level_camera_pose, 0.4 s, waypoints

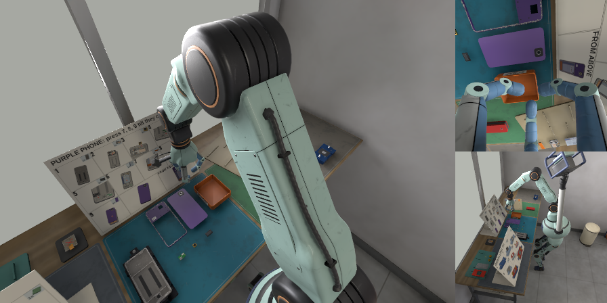R -140 591 452, 2 100 -3, -7 3 100, 24, tips 0 -20 133, 17 10 132, -17 10 132. Base. Camera 720, 0 72 69, 100 0 0
R465648363502600497493503600024t500500500i500500500m500500500 B500500500

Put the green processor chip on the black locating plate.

R451647358500600497498503600023t500499500
